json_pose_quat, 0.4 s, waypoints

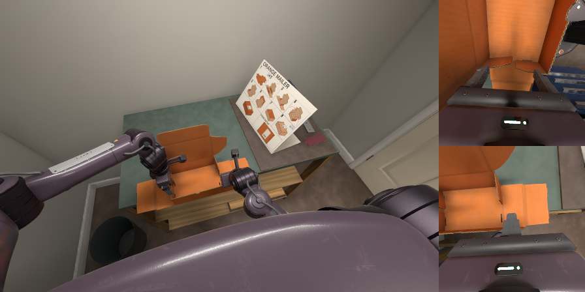R 396 -147 115, 50 0 -87, 0 -100 0, 0. L 454 110 88, 2 0 -100, -100 2 -2, 98. Base. Head -16 56. Camera 119 -20 781, 54 -15 -83, -27 -96 0
{"right": {"position": [0.396, -0.147, 0.115], "rotation": [0.000, 0.966, -0.001, 0.258], "gripper": 0.000}, "left": {"position": [0.454, 0.110, 0.088], "rotation": [0.005, -0.702, 0.713, -0.007], "gripper": 0.098}, "base": [0.000, 0.000, 0.000], "head": [-0.278, 0.978]}

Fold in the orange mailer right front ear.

{"right": {"position": [0.341, -0.162, 0.068], "rotation": [0.002, 0.956, -0.005, 0.294]}, "left": {"position": [0.450, 0.111, 0.078], "rotation": [-0.001, -0.702, 0.712, 0.001]}}
